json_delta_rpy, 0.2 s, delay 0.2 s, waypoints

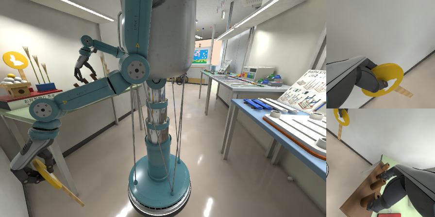R 463 -225 948, -19 -30 -94, 75 57 -33, 78, tips 15 3 125, 22 97 127, 5 96 126. L 381 335 699, -10 -16 -98, -62 -76 19, 3, tips 16 -37 125, 22 -55 126, 4 -56 125. Base. Camera 8 649 1036, -6 -93 -37, -100 7 -1

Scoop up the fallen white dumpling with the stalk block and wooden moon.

{"right": {"position": {"x": 34.5, "y": -7.5, "z": 0.0}, "rotation": {"roll": 1.8, "pitch": -1.5, "yaw": -17.3}, "grip": 0.66, "thumb": {"thumb_x": 0.4, "thumb_y": 16.5, "thumb_z": 0.0}, "index": {"index_x": -1.5, "index_y": -4.2, "index_z": 0.9}, "middle": {"middle_x": 0.9, "middle_y": -10.5, "middle_z": -1.0}}, "left": {"position": {"x": -0.5, "y": 0.0, "z": 0.6}, "rotation": {"roll": 0.0, "pitch": 0.4, "yaw": 0.0}, "grip": 0.00, "thumb": {"thumb_x": 2.8, "thumb_y": -21.5, "thumb_z": -8.3}, "index": {"index_x": -2.1, "index_y": 14.6, "index_z": -6.1}, "middle": {"middle_x": 0.4, "middle_y": 8.0, "middle_z": -4.0}}, "base": {"forward": 0.2, "left": 0.0, "turn_left": 0.0}}
